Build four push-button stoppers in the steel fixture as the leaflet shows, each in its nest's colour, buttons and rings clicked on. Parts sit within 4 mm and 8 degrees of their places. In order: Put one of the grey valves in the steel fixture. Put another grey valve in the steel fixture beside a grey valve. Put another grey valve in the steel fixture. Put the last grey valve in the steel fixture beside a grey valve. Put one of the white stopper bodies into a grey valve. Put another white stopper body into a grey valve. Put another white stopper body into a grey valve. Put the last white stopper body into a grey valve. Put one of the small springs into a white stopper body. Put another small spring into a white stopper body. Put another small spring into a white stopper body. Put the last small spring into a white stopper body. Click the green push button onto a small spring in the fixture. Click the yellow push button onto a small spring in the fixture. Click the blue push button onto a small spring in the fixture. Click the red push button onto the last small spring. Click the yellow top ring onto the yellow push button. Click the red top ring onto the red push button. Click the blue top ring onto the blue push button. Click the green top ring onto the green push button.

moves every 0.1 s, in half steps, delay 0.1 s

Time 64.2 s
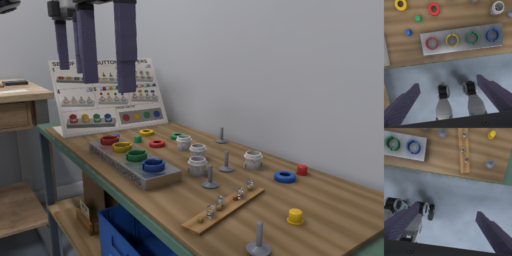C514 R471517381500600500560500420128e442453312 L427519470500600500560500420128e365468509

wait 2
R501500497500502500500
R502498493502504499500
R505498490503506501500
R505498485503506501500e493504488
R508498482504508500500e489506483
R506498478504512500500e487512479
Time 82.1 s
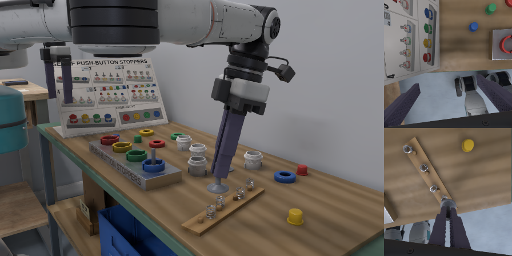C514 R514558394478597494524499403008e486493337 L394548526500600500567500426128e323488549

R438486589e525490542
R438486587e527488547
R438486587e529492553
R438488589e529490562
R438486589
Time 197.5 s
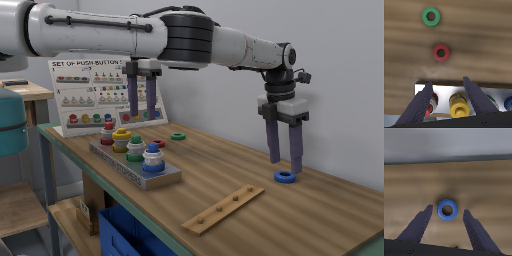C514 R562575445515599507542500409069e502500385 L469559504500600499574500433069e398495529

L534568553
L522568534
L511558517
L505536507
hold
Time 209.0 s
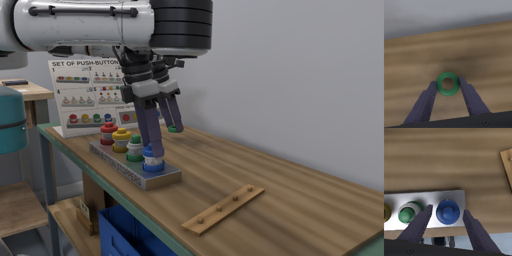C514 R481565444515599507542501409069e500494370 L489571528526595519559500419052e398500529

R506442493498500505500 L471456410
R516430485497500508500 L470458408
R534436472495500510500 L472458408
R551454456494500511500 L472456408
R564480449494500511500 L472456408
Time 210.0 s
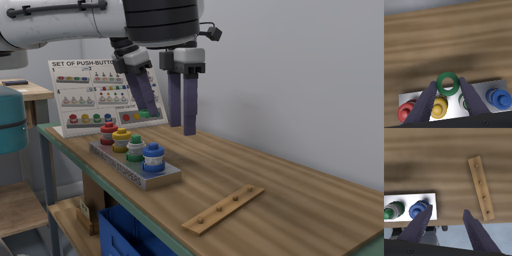C514 R500548427500600501542501409069e495490352 L472546476526595519559500419052e406485519

L476530428
L484560453500500500500
L492562475e510536487
Re500494500 L498546490e503532497
L499526498
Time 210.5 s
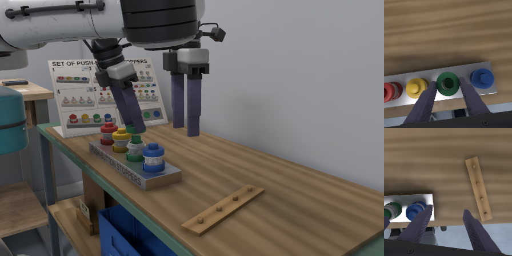C514 R501548427500600500542500409069e495491352 L467556462525595519559501419052e411489513

hold
hold
hold
hold
hold
L500510500
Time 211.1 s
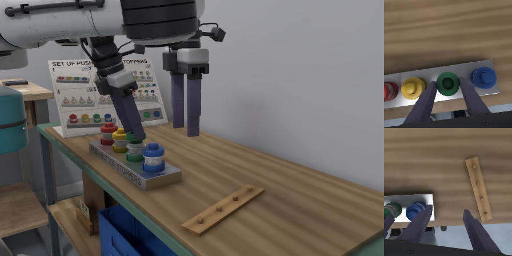C514 R501548427500600500542500409069e495490352 L467559462525595519559500419052e411492513

L500520500
L500524500
L500522500
L500520500
L500520500
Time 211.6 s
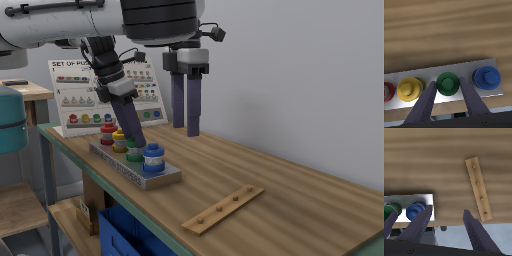C514 R501548427500600500542500409069e495490352 L467564462525595519559500419052e411494513

L500524500
L498528501
L498528501
hold
L498518501
L497508499
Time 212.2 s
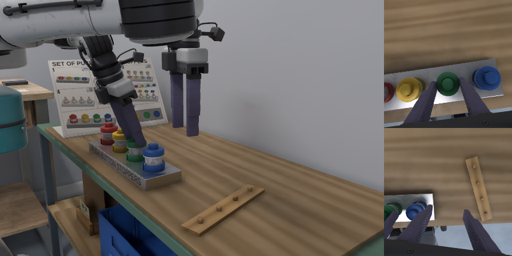C514 R500547427500600500542500409069e495490352 L467564462527594520559500419052e411494513

L497506499
hold
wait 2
L500500500500500500500
hold
hold
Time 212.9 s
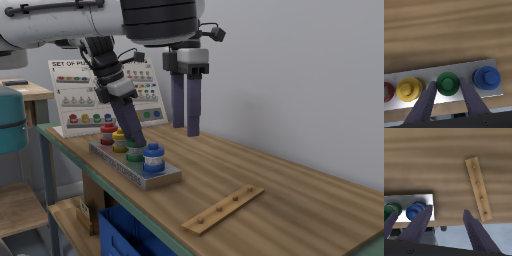C514 R501548427500600500542500409069e495490352 L467564462526595519559500419052e411494513

hold
L500500500500500500517
hold
hold
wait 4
L500484500499500503500
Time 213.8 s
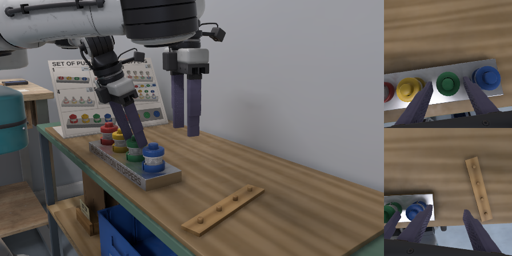C514 R501548427500600500542500409069e495490352 L467564462526595519559500419069e411494513

L498462501
L494436507499500503500
L484418515496500506500
L468422532494500507500
L452438553494500507500
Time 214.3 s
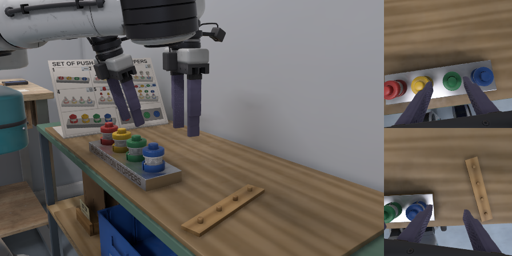C514 R501548427500600500542500409069e495490352 L465549464523596517559500419069e409487515

L439462569497500508500
L431488577497500508500
L428502580495498509500
L426510581495498509500
L426512581495500510500
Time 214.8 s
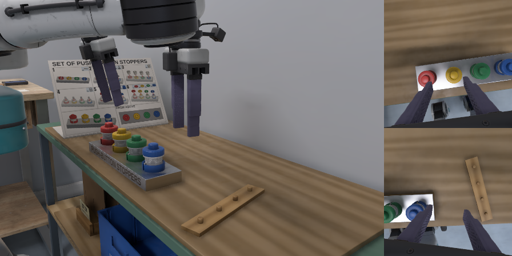C514 R501548427500600500542500409069e495490352 L447542484517598512559499420069e393484533

L428510578495500510500
L428510578495500509500
L426510581495500509500
L428510580495500509500
L429508577495500510500
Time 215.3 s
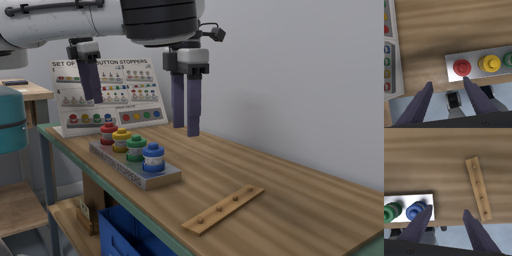C514 R501548427500600500542500409069e495490352 L425545508510599506559499419069e360490550

L428508580497498510500
L428508580497498508500
L429508577495500509500
L432508574495500509500
L443506563
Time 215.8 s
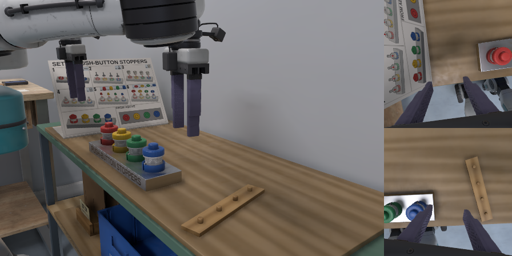C514 R501548427500600500542500409069e495490352 L407547528503600501559499419069e338492551

L456504552500500504500
L473504530500500504500
L491502510
hold
hold
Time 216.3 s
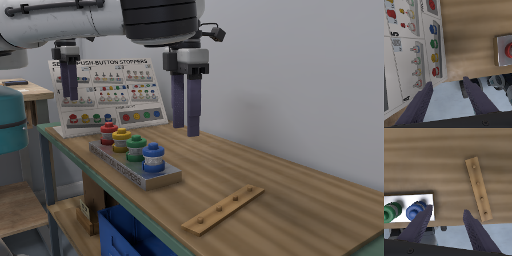C514 R501548427500600500542500409069e495490352 L399548537500600500559500419069e326493550

L500500500
hold
hold
hold
hold
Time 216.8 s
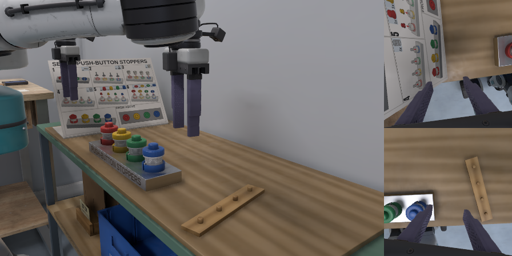C514 R501548427500600500542500409069e495490352 L399548537500600500559500419069e326493550

hold
hold
hold
hold
hold
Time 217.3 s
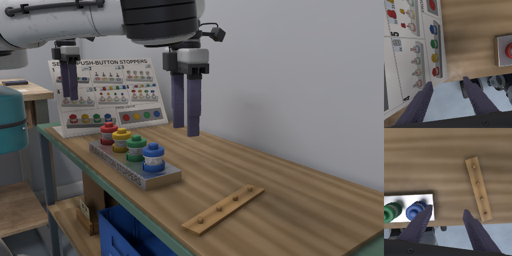C514 R501548427500600500542500409069e495490352 L399548537500600500559500419069e326493550

done
